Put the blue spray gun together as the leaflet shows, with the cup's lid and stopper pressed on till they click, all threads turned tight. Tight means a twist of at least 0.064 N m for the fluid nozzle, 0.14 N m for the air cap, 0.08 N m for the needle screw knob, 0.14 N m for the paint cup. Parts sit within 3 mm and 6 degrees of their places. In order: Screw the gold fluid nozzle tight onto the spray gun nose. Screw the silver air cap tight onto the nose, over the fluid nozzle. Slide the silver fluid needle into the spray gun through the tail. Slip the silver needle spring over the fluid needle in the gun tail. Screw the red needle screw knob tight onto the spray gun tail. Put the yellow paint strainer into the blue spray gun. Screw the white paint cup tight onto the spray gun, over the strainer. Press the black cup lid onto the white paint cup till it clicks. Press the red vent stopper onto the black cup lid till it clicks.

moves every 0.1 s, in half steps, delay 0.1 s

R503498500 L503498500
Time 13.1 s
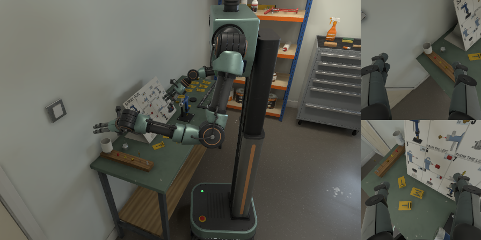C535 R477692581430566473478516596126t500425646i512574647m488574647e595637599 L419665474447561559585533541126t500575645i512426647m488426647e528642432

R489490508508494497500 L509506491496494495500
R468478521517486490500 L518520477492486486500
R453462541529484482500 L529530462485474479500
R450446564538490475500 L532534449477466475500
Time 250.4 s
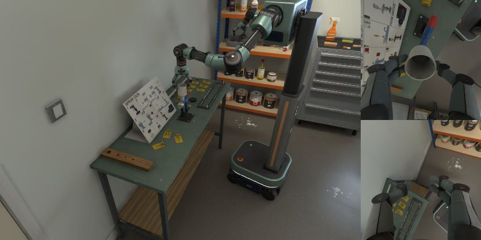C535 R625653796471586542595529505033t500474645i512525647m488524647e709639750 L501674597500600500599500484050t500534645i512467647m488467646e570621559

L502498499500608500500
L503496498500606500500
L502496499499606498500
L502498499499606498500
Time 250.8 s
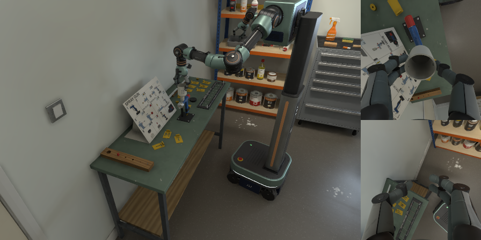C535 R625653796471586542595529505033t500474645i512525647m488524647e709639750 L501674597500600500558500419050t500534645i512467647m488467646e571621559

L502496499500606500500
L502496499500608500500
L502498499500608500500
L502498499500608500500
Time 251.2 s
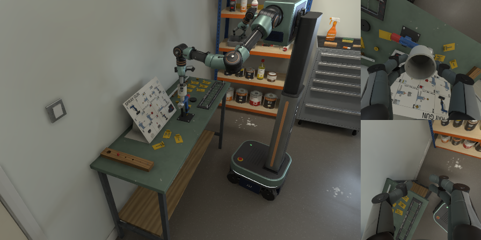C535 R625653796471586542595529505033t500474645i512525647m488524647e709639750 L500674597500600500486500401050t500534645i512467647m488467646e570621559

L502496499500606500500
L502496499500606500500
L502498499500606500500
L502496499500606500500
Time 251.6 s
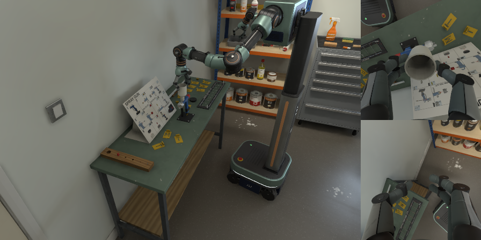C535 R625653796471586542595529505033t500474645i512525647m488524647e709639750 L500674597500600500420500440050t500534645i512467647m488467646e570621560

L503496500500610500500t500493499i500506499m500505499
L503498500500606500500t500499500i500501500m500501500
L502498499500584500500t500502500i500498500m500499500
L502496499500542500500t500503500i500497500m500497500
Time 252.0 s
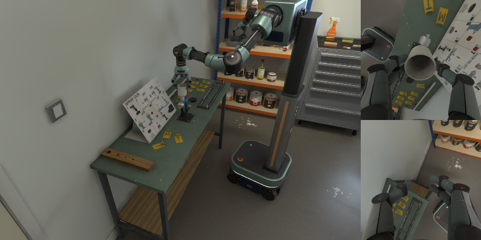C535 R625653796471586542595529505033t500474645i512525647m488524647e709639750 L500674598500600500401500512051t500534646i512466647m488467646e570622560

Lt500504500i500496500m500496500
Lt500505500i500495500m500495500
L504498499500478500500
L504498499500436500500t500502500i500498500m500498500
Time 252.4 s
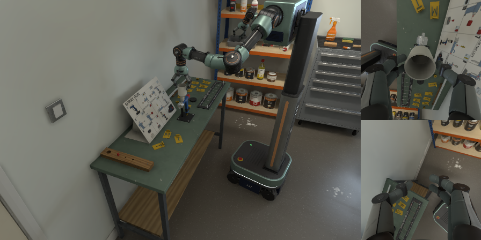C535 R625653796471586542595529505033t500474645i512525647m488524647e709639750 L500674598500600500405500531059t500538646i512462647m488463647e570622560

L503498498500404500500
L502498499501396502500
L502498499500392503500
L503498498498392501500
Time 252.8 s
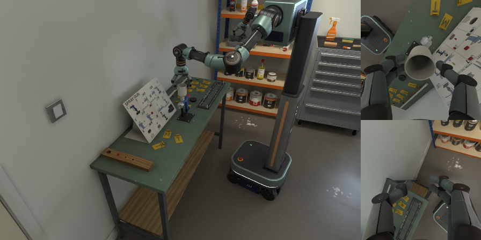C535 R625653796471586542595529505033t500474645i512525647m488524647e709639750 L500674597500600500403500474063t500540646i512461647m488461647e570621560

L504498499500392500500
L504498499500394500500
L504498499500392500500
L503498498500392500500
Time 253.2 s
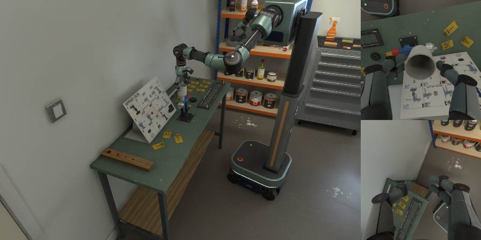C535 R625653796471586542595529505033t500474645i512525647m488524647e709639750 L500674597500600499450500414063t500540646i512461647m488461647e570621560

L503498498500394500500
L504498499500394500500
L503498500501394502500
L503498500500392503500
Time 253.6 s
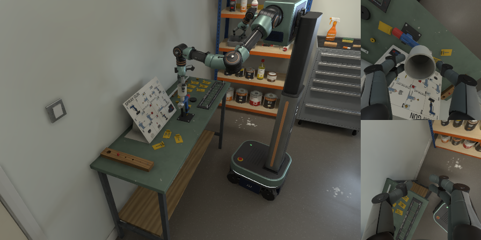C535 R625653796471586542595529505033t500474645i512525647m488524647e709639750 L501674597500600500524500403063t500540646i512461647m488461647e570621560

L504498499500394500500
L504498499500392500500
L503498500500394500500
L503498500500392500500
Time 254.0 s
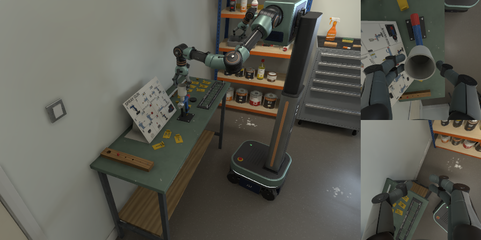C535 R625653796471586542595529505033t500474645i512525647m488524647e709639750 L501674597500600500585500447063t500540646i512461647m488461647e570621559

L503498500500392500500
L503496500498392501500
L503498500498394501500
L503498500501394502500
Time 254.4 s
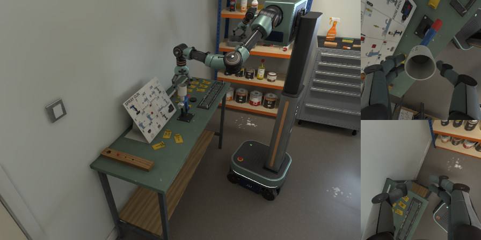C535 R625653796471586542595529505033t500474645i512525647m488524647e709639750 L501674598500600499597500522063t500540646i512461647m488461647e570622560

L502498499501392502500t500495500i500505500m500505500
L502496499500392500500
L502498499500392500500t500495500i500505500m500505500
L503498500500392500500t500495500i500505500m500505500
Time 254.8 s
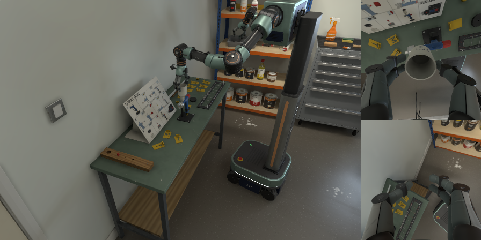C535 R625653796471586542595529505033t500474645i512525647m488524647e709639750 L501674598500600500555500584057t500537646i512463647m488464647e570621560

L502498499498414501500t500499500i500505500m500505500
L502498499500458500500t500495499i500504499m500504499
Lt500490498i500506499m500507499
Lt500486497i500509498m500510498
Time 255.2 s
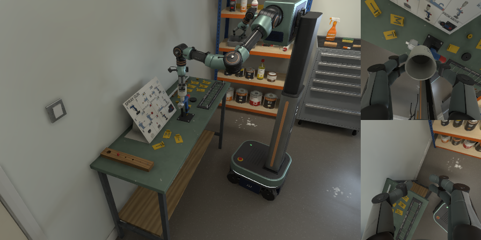C535 R625653796471586542595529505033t500474645i512525647m488524647e709639750 L501674598500600500500500600052t500536646i512467647m488466647e570622560

hold
L503496500498524501500t500485497i500511498m500511498
L503496500500564500500
L503496500500596500500t500486497
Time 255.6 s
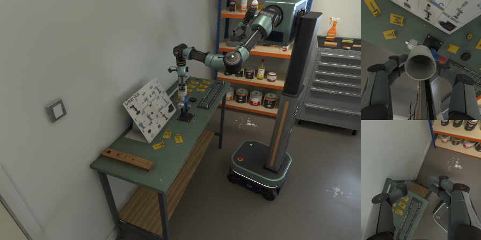C535 R625653796471586542595529505033t500474645i512525647m488524647e709639750 L501675598500600500505500600050t500534645i512467647m488467646e570622560

L503496498500606500500
L503496498500606500500
L503496498500608500500
L503496498500608500500
